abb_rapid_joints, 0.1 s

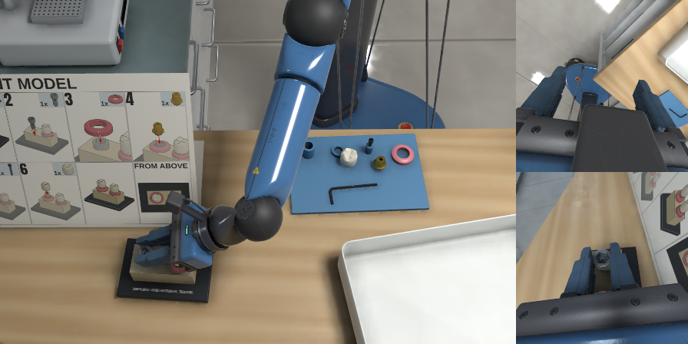R joints 52 35 38 -61 -65 -85, 304 -792 89, -45 -71 -54, -84 54 0, 23. L joints -21 48 66 0 -114 21, 638 0 267, 0 0 -100, 0 -100 0, 94. Torso joints 808. Base. Camera 749 -856 1039, -42 28 -86, 56 83 -1
T_ROB_R: MoveAbsJ [52.2,34.8,38.3,-61.5,-64.7,-85.3], vmax, fine, tool0;
T_ROB_R: g_MoveTo 23.4;
T_ROB_L: MoveAbsJ [-21.3,47.7,66.2,0.0,-113.9,21.3], vmax, fine, tool0;
T_ROB_L: g_MoveTo 94.0;
Set_torso [808.0];
Set_base [0.0,0.0,0.0];

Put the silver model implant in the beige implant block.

T_ROB_R: MoveAbsJ [52.4,36.1,34.9,-63.1,-63.6,-83.2], vmax, fine, tool0;
T_ROB_R: g_MoveTo 0.0;
T_ROB_L: MoveAbsJ [-21.5,48.0,65.6,-0.1,-113.7,21.4], vmax, fine, tool0;
Set_base [-0.2,0.2,0.0];
